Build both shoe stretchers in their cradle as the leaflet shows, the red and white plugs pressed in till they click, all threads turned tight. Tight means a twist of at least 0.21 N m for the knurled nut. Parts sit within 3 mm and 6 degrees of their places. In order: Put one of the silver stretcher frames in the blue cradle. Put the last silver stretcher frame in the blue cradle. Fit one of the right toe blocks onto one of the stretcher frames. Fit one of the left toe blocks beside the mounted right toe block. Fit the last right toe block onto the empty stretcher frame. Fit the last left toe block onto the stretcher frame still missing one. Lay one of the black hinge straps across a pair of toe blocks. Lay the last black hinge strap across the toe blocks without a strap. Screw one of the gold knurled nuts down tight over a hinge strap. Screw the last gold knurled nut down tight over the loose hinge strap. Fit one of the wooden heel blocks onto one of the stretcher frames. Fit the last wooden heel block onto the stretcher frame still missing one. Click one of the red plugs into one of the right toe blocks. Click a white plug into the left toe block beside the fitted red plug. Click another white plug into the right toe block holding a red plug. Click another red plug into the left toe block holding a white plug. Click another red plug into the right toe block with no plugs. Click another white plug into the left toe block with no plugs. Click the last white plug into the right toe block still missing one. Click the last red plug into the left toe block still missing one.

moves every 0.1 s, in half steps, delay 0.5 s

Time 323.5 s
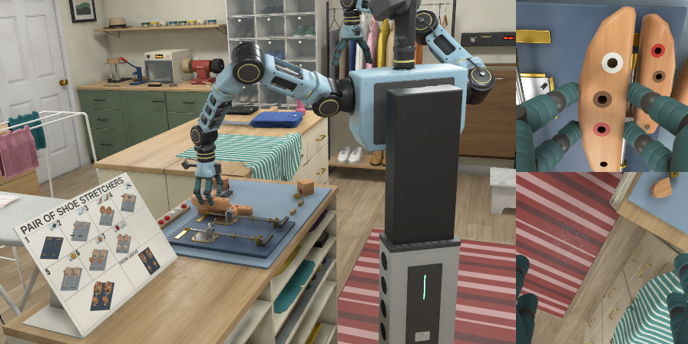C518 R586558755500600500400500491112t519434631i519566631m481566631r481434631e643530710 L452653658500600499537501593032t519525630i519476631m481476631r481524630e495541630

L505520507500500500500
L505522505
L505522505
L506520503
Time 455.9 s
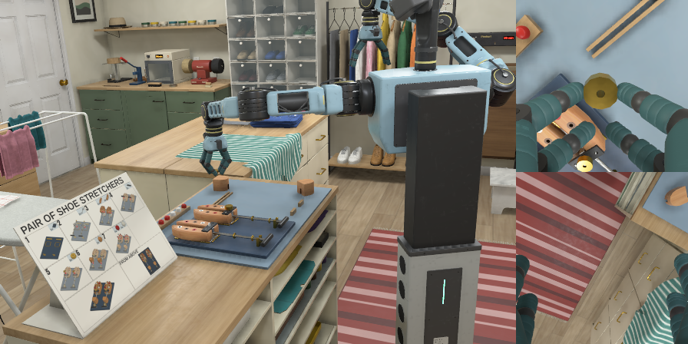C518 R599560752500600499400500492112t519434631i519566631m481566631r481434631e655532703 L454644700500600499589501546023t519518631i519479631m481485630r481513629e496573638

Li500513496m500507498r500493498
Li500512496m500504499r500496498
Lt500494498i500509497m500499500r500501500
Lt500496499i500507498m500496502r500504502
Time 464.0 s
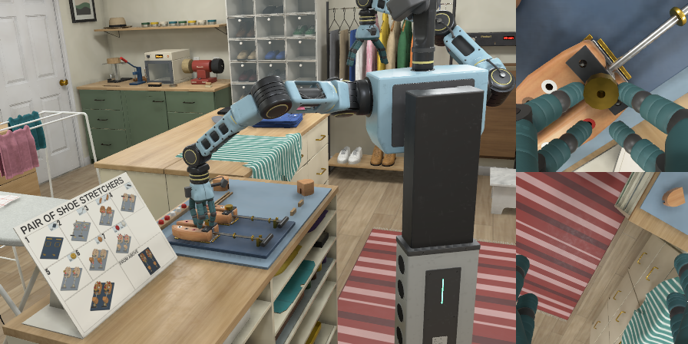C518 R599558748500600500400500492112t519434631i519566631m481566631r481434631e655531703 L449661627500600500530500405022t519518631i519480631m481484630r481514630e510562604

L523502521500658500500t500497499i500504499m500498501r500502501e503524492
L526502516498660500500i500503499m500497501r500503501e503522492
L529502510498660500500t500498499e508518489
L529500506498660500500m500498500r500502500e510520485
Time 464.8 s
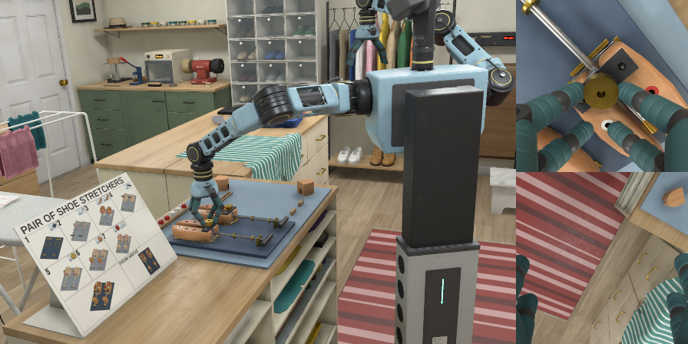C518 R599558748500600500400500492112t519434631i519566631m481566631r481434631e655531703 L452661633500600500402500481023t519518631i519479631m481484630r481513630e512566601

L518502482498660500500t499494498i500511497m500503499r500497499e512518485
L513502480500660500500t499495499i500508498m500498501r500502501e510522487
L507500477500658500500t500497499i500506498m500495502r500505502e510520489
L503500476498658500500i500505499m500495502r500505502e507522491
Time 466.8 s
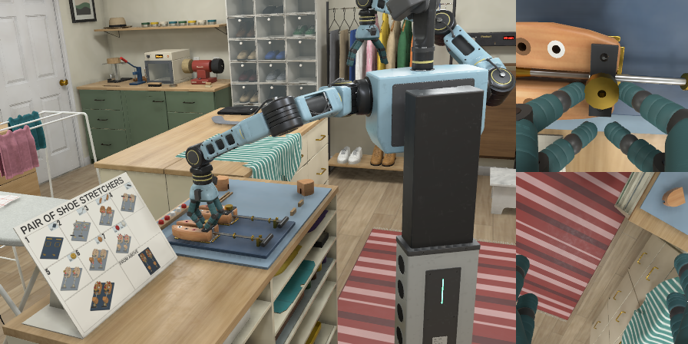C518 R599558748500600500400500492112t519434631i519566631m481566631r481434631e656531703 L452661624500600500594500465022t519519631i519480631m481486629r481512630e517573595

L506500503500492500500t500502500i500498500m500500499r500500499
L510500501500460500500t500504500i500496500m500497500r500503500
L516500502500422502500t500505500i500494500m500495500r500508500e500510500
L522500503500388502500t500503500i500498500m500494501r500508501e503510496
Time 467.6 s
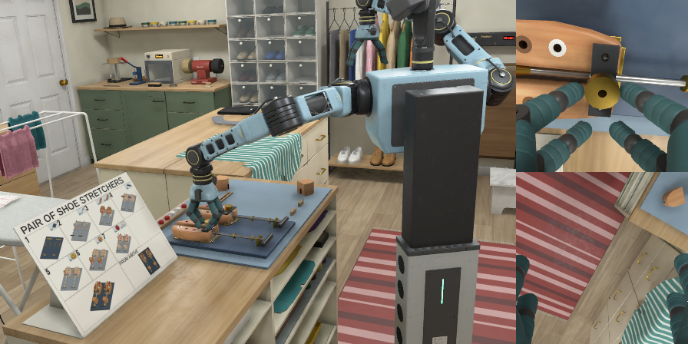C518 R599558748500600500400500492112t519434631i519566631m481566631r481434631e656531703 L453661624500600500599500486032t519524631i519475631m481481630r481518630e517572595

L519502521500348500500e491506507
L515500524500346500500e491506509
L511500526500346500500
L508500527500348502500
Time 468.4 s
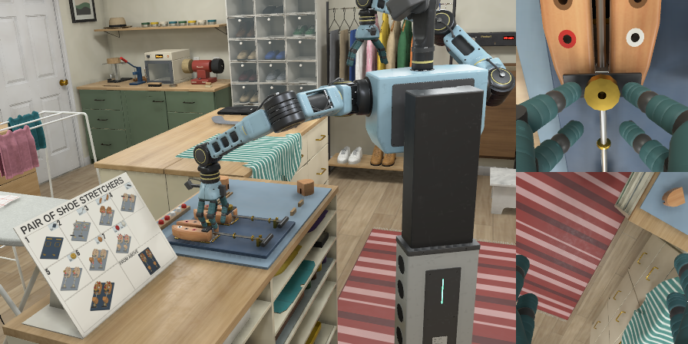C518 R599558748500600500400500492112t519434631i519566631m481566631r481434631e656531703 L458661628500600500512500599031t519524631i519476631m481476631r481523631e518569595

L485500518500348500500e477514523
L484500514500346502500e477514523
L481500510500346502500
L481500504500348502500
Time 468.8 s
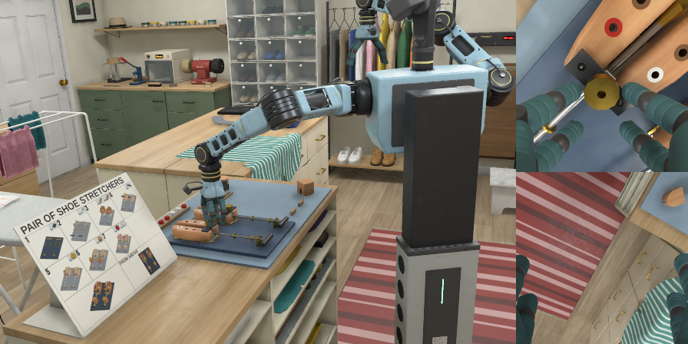C518 R599558748500600500400500492112t519434631i519566631m481566631r481434631e655531703 L457661632500600500436500577031t519524631i519476631m481476631r481523631e516568597

L480500499500348502500e481510522
L483500494500348500500e483508520
L485500492500348500500e486514516
L488500486500348500500
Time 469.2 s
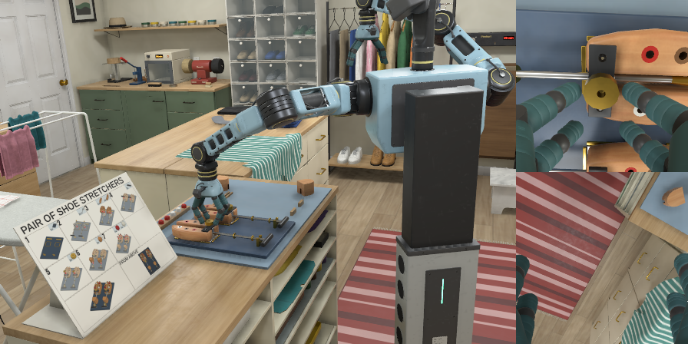C518 R599558748500600500400500492112t519434631i519566631m481566631r481434631e655531703 L453661633500600500400500506031t519524631i519476631m481476631r481523631e513568600

L492500483500348502500
L494500481500348502500e490504511
L501500480500348502500e493506507
L505500478500348500500
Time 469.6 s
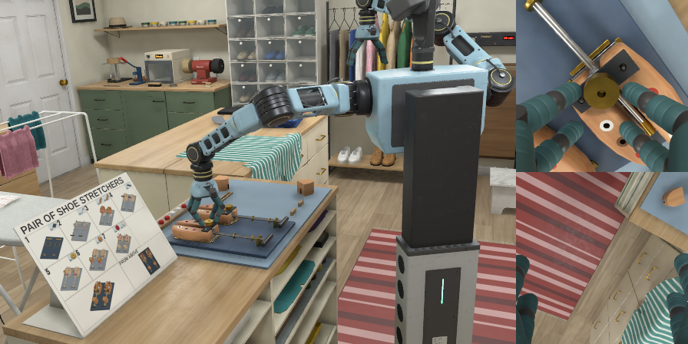C518 R599558748500600500400500492112t519434631i519566631m481566631r481434631e655531703 L450661632500600500421500439031t519524631i519476631m481476631r481523631e511567602

L509500479500352500500t500497499i500503499m500502500r500497499
L512498483500364500500t500494498i500509498m500508498r500492498
L512498487500394500500t500495500i500505500m500504500r500495500e495502505
Lt500499501i500503501m500503501e496512501
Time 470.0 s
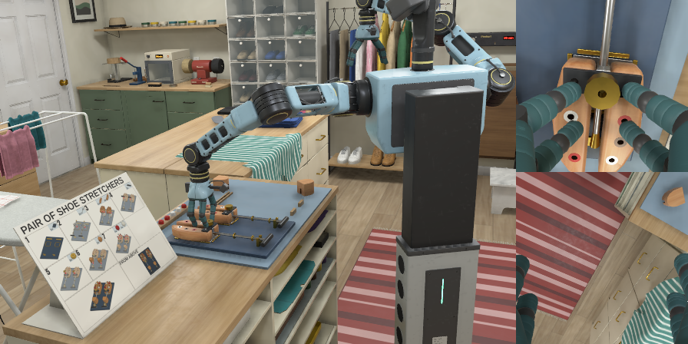C518 R599558748500600500400500492112t519434631i519566631m481566631r481434631e656531703 L449661629500600500500500400031t519524631i519476631m481476631r481523631e510565603

L506500501500484500500t500499500i500502500m500501500r500499500
L503500508500536500500t500493497i500511496m500510497r500491497
L500502516500578500500t500487495i500519492m500518493r500483493
L497500522498612500500t500487495i500521491m500518492r500482492e492540503
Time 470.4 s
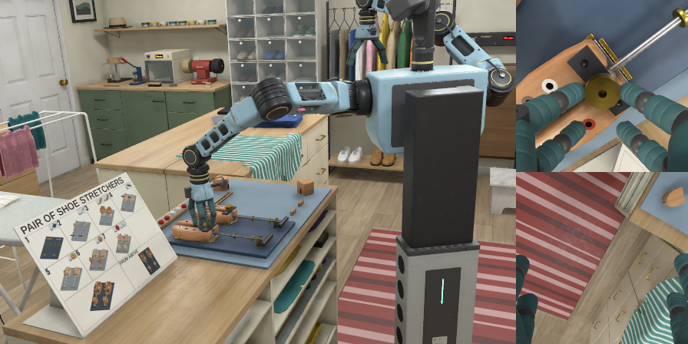C518 R599558748500600500400500492112t519434631i519566631m481566631r481434631e655531703 L450661625500600500564500423023t519520631i519480631m481481630r481518630e511561604

L499500524498634500500t500485495i500523491m500514494r500486494
L503500527500644500500t500486495i500521492m500507497r500493497
L506500527500650500500t500487496i500519493m500505498r500494498
L511500526500650500500t500489497i500517494m500504499r500496499e496528501
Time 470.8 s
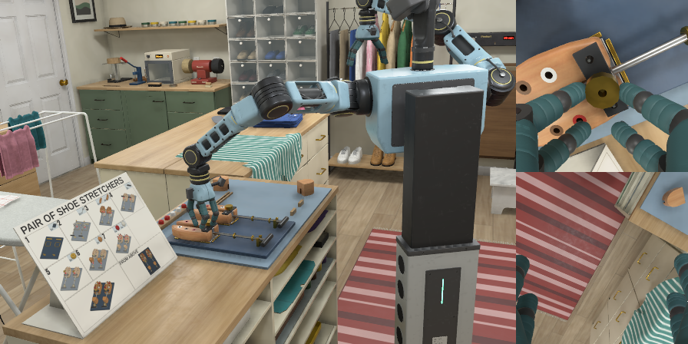C518 R599558748500600500400500492112t519434631i519566631m481566631r481434631e656531703 L449661626500600500555500417021t519519630i519481630m481489628r481511628e511562603

L515500524500652500500t500490497i500516494m500502499r500498499e498530498
L519500521500650500500t500491497i500514495m500501500r500499500e501530494
L524500517498650500500t500493498i500512496m500499501r500501501e503526492
L526500514498650500500t499494498i500510497m500497501r500502501e505522491
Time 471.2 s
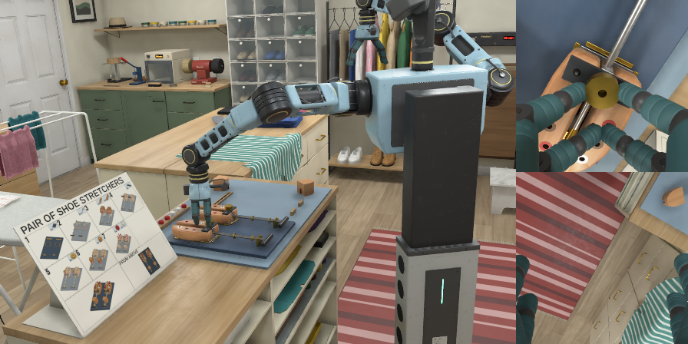C518 R599558748500600500400500492112t519434631i519566631m481566631r481434631e656531703 L449661630500600500475500403020t519518630i519482631m481493626r481506626e510565603

L527502510500652500500t499495499i500509497m500497501r500503501e508520489
L528502504500652500500t500496499i500508498m500496501r500504501e508516489
L528502500500652500500e510514487
L527502495498650500500i500508498e512516485
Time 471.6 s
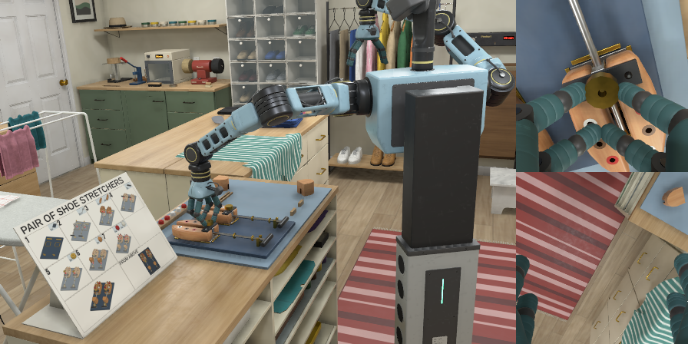C518 R599558748500600500400500492112t519434631i519566631m481566631r481434631e655531703 L451661633500600500413500451021t519518631i519481631m481492628r481507628e511567602

L523502491498650500500t500495498i500510497m500501500r500499500e512516485
L520502487498652500500t500494498i500511496e512518485
L516500484500652498500i500512496m500503499r500497499e512520485
L513500481500652498500t500493498i500513496e512516487
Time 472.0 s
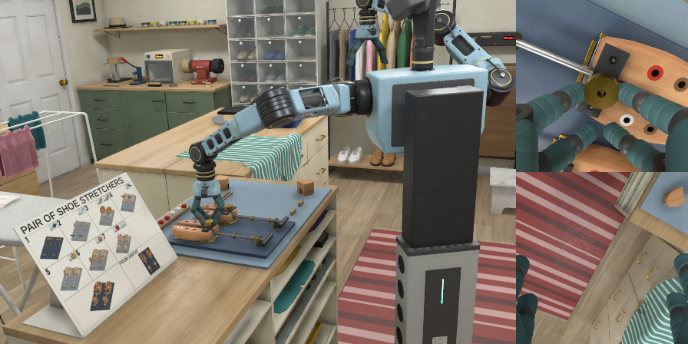C518 R599558748500600500400500492112t519434631i519566631m481566631r481434631e656531703 L455661633500600500405500530021t519519631i519481631m481488628r481510628e513568599

L509500479500650498500i500512496e510518489
L503502478500650500500t500494498i500511496e507516493
L499502480500652500500m500499500r500501500e505520495
L494500481500652500500i500510497e500522498
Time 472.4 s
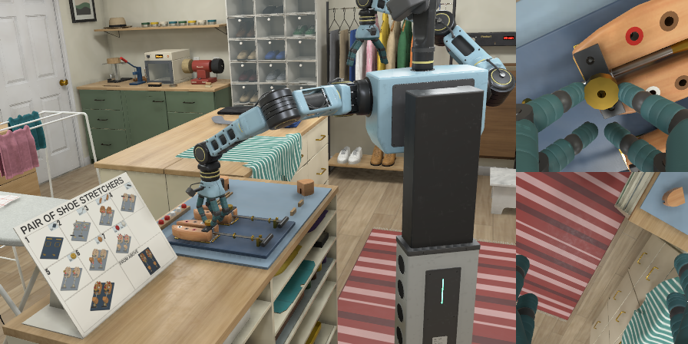C518 R599558748500600500400500492112t519434631i519566631m481566631r481434631e655531703 L457661631500600499447500585021t519518631i519481631m481490628r481509628e516568597

L490500485498652500500e496528501
L486500486498652500500t500492498i500512496m500502500r500498500e493526505
L483502490500650500500i500514495m500503499r500497499e489526509
L480500495500650500500m500503499e486526512
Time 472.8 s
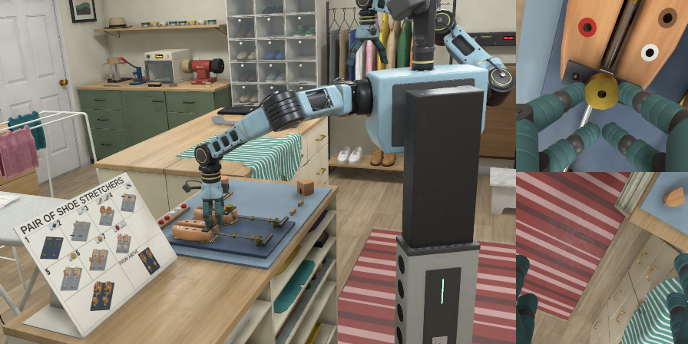C518 R599558748500600500400500492112t519434631i519566631m481566631r481434631e655531703 L458661627500600500525500597021t519519631i519481631m481491628r481508628e518569595

L482500500500646500500i500512496m500501500r500499500e486524514
L483500504498634500500t499493498i500510497m500499501r500501501e484526516
L487500506498608500500t499494498i500509497m500497501r500503501
L493500505500568502500t500495499i500508498m500497501r500504501
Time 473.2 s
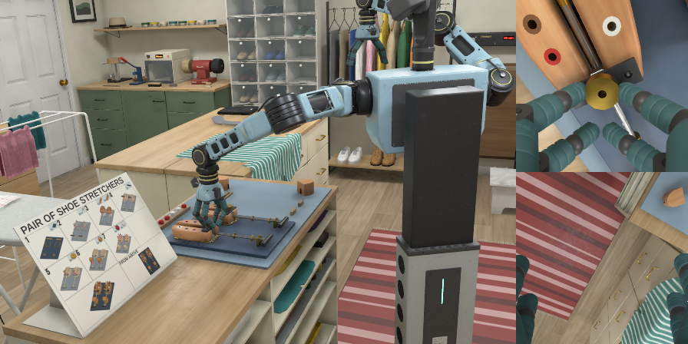C518 R599558748500600500400500492112t519434631i519566631m481566631r481434631e655531703 L455661624500600500592500540021t519519631i519482631m481492627r481507627e518571594

Lt500496499i500507498m500496501r500504501
hold
L504502503500504500500t500495498m500499500r500501500
Lt500494498i500509497m500501500r500499500
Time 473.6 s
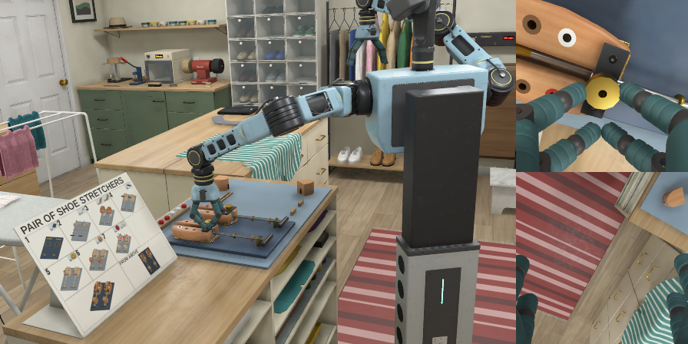C518 R599558748500600500400500492112t519434631i519566631m481566631r481434631e655531703 L452661624500600500596500473021t518519631i519482631m481490628r481508628e517573595

Lt500493498i500511496m500503499r500497499
L503500504498500500500t500491497i500514495m500505498r500494498
hold
Lt500492498i500513496r500498499
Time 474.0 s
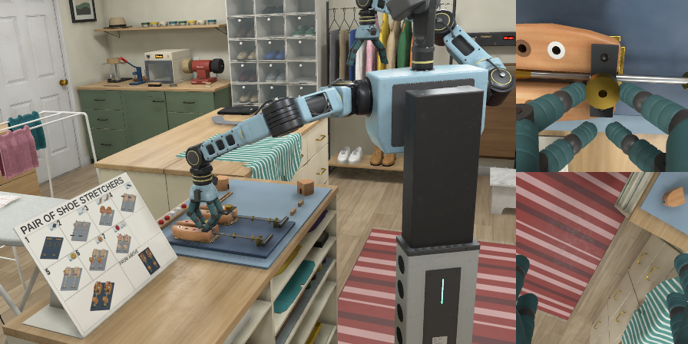C518 R599558748500600500400500492112t519434631i519566631m481566631r481434631e656531703 L452661624500600500593500464021t519519631i519481631m481488629r481511629e517573595

Li500511496m500501500
Lt500496499i500506498m500500501
L504502503500504500500t500499500i500501500m500499500e497530504
L506502503500490500500t500502500i500498500m500498500r500502500e502536500
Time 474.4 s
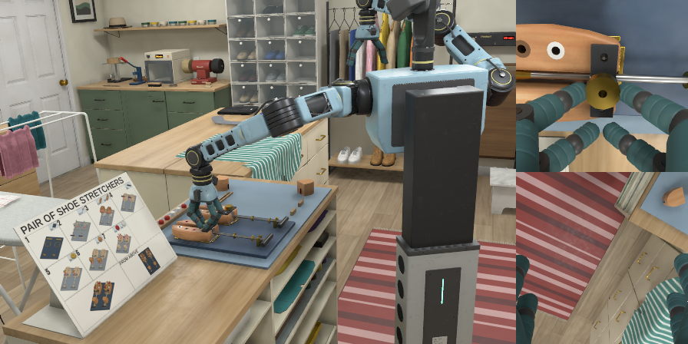C518 R599558748500600500400500492112t519434631i519566631m481566631r481434631e655531703 L451661624500600500593500464021t519519631i519482631m481492627r481507627e517573596

L510502501500460500500t500504500i500496500m500496500r500504501e506530497
L518500500500422500500t500504500i500496500m500495501r500505501e504520497
L524500501500388500500m500496500e507510495
L526500505500366502500t500500499m500492502r500510502e496486501
L527500510500354502500t500499500m500491502r500510502e493482505
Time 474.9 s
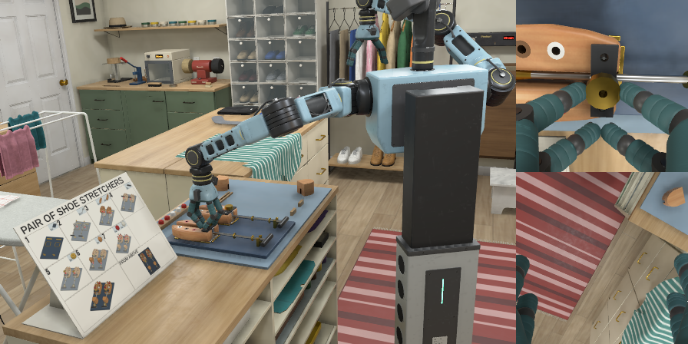C518 R599558748500600500400500492112t519434631i519566631m481566631r481434631e655531703 L451661624500600500594500465024t519521631i519480631m481491628r481508627e517575595

L525500511500350500500t499500500m500492502r500509502e493482507
L524500517500348500500t500500501m500495502r500506502e493492507
L519500521500348500500m500497501r500504501e493498507
L517500524500348500500m500498501e491502509
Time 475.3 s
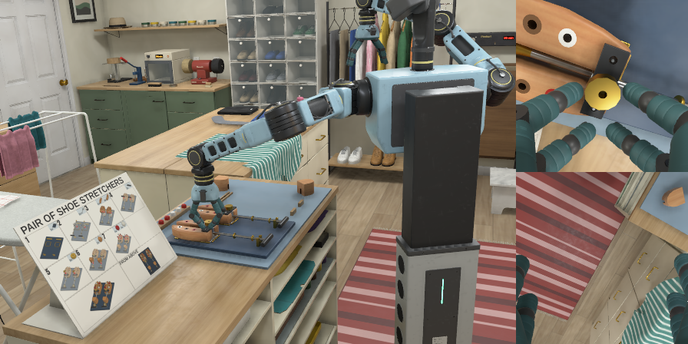C518 R599558748500600500400500492112t519434631i519566631m481566631r481434631e655531703 L454661624500600500599500512030t519524631i519477631m481485628r481513629e519575593

L511500526500348500500e489506511
L506500527500346500500e484510514
L503502527500346500500e484508516
L499502526500346502500e482510518
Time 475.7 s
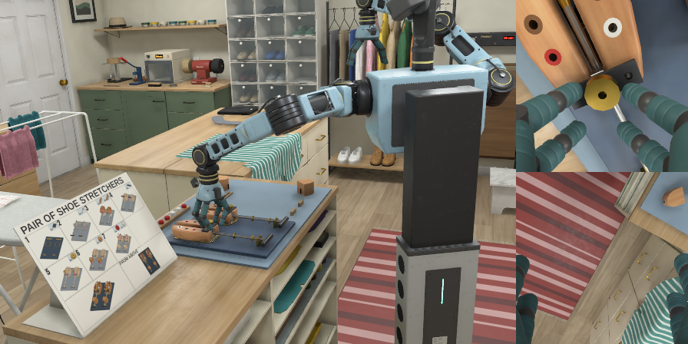C518 R599558748500600500400500492112t519434631i519566631m481566631r481434631e655531703 L457661626500600500551501586030t519523631i519477631m481478631r481523631e519571594

L493502523500348502500e479512519
L487500520500348502500e479510521
L485500518500348500500e477512523
L484500514500348500500e479508523
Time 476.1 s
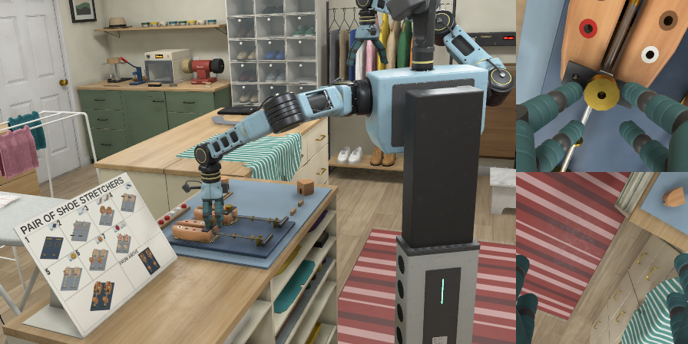C518 R599558748500600500400500492112t519434631i519566631m481566631r481434631e656531703 L458661630500600500472500596030t519523632i519477631m481477631r481523631e517570595

L483500510500348500500e479508523
L481500506500348502500e481508522
L480500499500348502500e483514518
L482500496500348502500
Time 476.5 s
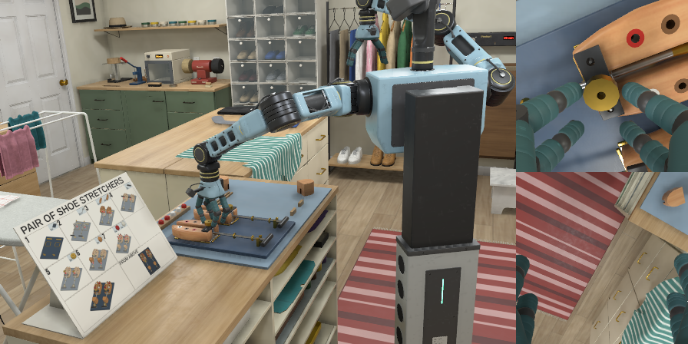C518 R599558748500600500400500492112t519434631i519566631m481566631r481434631e655531703 L455661633500600500411500546030t519523632i519477631m481477631r481523631e515570597

L485500490500348500500
L488500486500348500500e488510515
L492498485500348500500e490510511
L494498481500348500500
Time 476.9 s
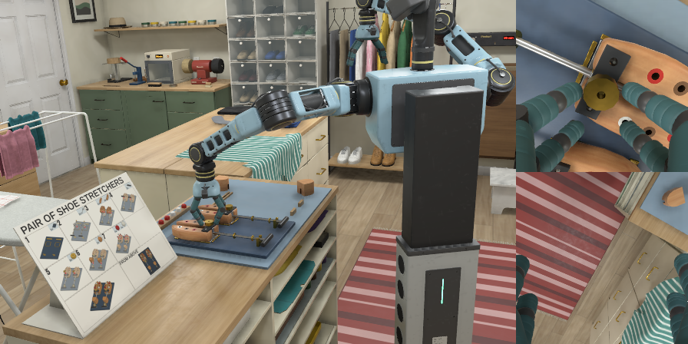C518 R599558748500600500400500492112t519434631i519566631m481566631r481434631e656531703 L452661633500600500406500467030t519523632i519477631m481477631r481523631e512569600

L501498480500348502500
L505500478500348502500e495500505
L509500479500352502500t500497499i500503499m500504499r500497499e497498504
L512500483500364500500t500498500i500501500m500502500r500498500e498504502
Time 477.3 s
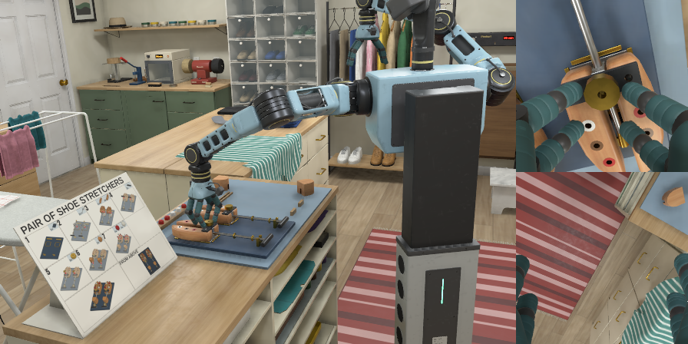C518 R599558748500600500400500492112t519434631i519566631m481566631r481434631e655531703 L449661631500600500451500413030t519523632i519477631m481477631r481523631e511569601

L514500488500394500500t500495500i500505500m500505500r500496500
hold
L506500501500486500500t500499499i500501500m500501500r500500501
L501500508500538500500t500494498i500508498m500507498r500493498
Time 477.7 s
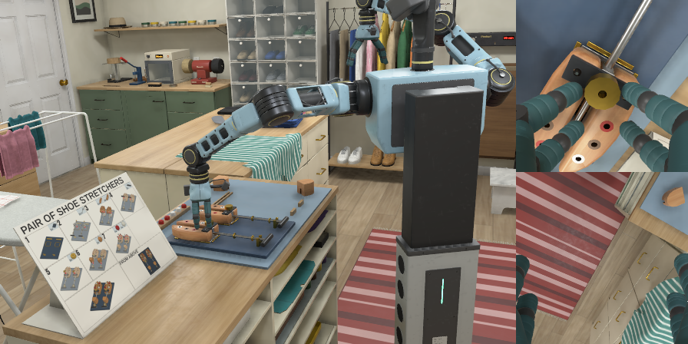C518 R599558748500600500400500492112t519434631i519566631m481566631r481434631e655531703 L449661627499600500529500404029t519523631i519477631m481477631r481523631e511566602

L498502516500584500500t500489496i500517494m500515494r500485495e489530509
L497500522498620500500t500485494i500522491m500520491r500480491e489534509
L501500526498644500500i500520491m500514493r500486493e489536509
L504500529498656500500t500487495i500519492m500507497r500493497e491534507
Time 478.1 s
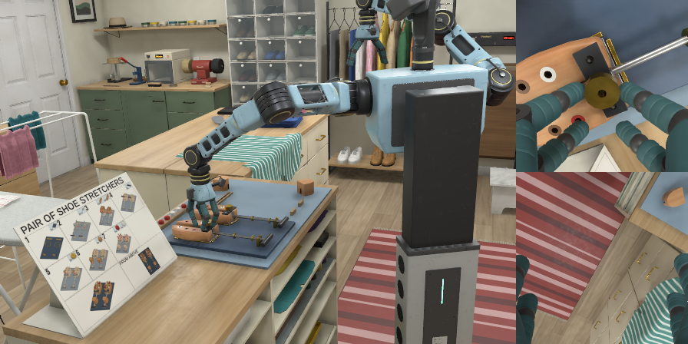C518 R599558748500600500400500492112t519434631i519566631m481566631r481434631e656531703 L450661625500600500567500426025t519520632i519479631m481481631r481520631e512564601

L508500529498660500500t500488496i500517493m500504499r500496499e493532505
L514500528500662500500t500489497i500517494m500503500r500497500e496530501
L519500525500662500500i500516494m500502499r500498499e498526500
L523500521500662500500t500490497i500514495m500501499r500499499e500520498
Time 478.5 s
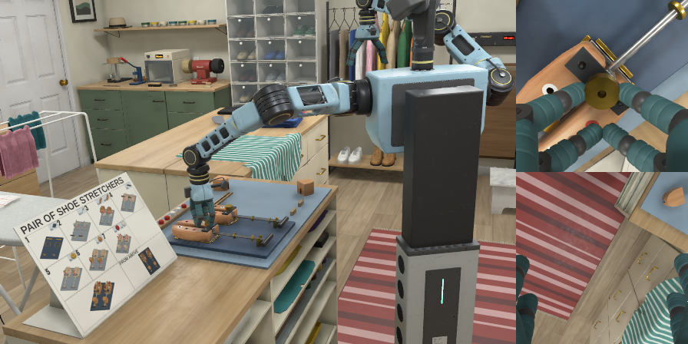C518 R599558748500600500400500492112t519434631i519566631m481566631r481434631e656531703 L449661628500600500510500400020t519518630i519481631m481495626r481507626e511566602

L526500516498662500500t500492497i500512496m500499500r500501500e503520494
L529500510498662500500t500493498i500510497m500497501r500503501e505518493
L529500506498662500500t499494499m500497502e507514491
L528500500498662500500i500510497r500502501e510516487
